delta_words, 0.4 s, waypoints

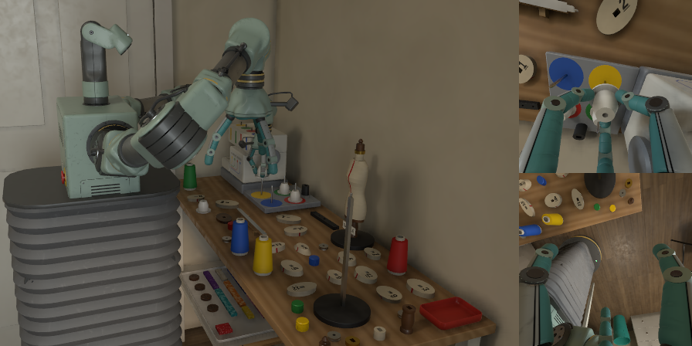R -16 299 1076, 0 100 0, -37 0 -93, 142, tips 0 -82 147, 71 41 147, -71 41 147. L 26 578 1901, 0 100 0, -89 0 45, 36, tips 0 25 147, 24 -13 147, -22 -13 147. Base. Camera 696, 1 29 96, 100 -3 0

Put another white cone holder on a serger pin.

R right 0i500500500 L right 2 down 52 tipaway 0 close 14t500486494i482510492m518511491 B500500500
